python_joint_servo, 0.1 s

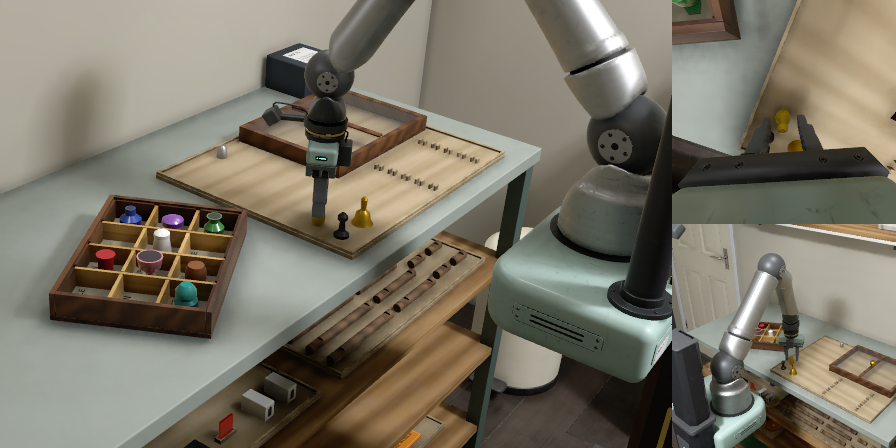R joints 1 36 16 116 -19 31 -1, 483 100 47, -1 0 -100, 50 -86 0, 38. Torso joints 525. Camera -344 1392 834, 46 -75 -47, -83 -56 8
arm.servo_j([0.012, 0.628, 0.286, 2.025, -0.331, 0.540, -0.017])
arm.gripper.move(0.038)
torso.move(0.525)

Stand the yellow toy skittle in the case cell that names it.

arm.servo_j([-0.005, 0.662, 0.266, 2.026, -0.347, 0.502, -0.003])
